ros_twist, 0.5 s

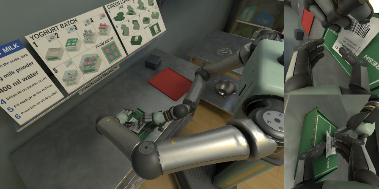R 509 217 122, 74 51 -44, 52 -1 85, 22, tips 0 -22 144, 23 17 146, 0 17 147, -23 17 147. L 592 196 112, -12 -74 -66, -22 67 -71, 39, tips 0 29 144, 23 -28 146, 0 -28 146, -23 -28 147. Base. Camera 283 579 886, 33 -57 -76, -88 -47 -4

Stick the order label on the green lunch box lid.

right_twist: {linear: {x: 0.000, y: 0.000, z: 0.000}, angular: {x: 0.00, y: 0.00, z: 0.00}}
right_gripper: {position: 0.018}
right_thumb: {thumb_x: 0.000, thumb_y: 0.004, thumb_z: 0.001}
right_index: {index_x: 0.000, index_y: 0.000, index_z: 0.000}
right_middle: {middle_x: 0.000, middle_y: 0.000, middle_z: 0.000}
right_ring: {ring_x: 0.000, ring_y: 0.000, ring_z: 0.000}
left_twist: {linear: {x: -0.046, y: 0.011, z: -0.001}, angular: {x: 0.00, y: -0.01, z: 0.00}}
left_gripper: {position: 0.051}
left_thumb: {thumb_x: 0.000, thumb_y: 0.002, thumb_z: 0.000}
left_index: {index_x: 0.000, index_y: 0.000, index_z: 0.000}
left_middle: {middle_x: 0.000, middle_y: 0.000, middle_z: 0.000}
left_ring: {ring_x: 0.000, ring_y: 0.000, ring_z: 0.000}
cmd_vel: {linear: {x: 0.000, y: 0.000}, angular: {z: 0.000}}
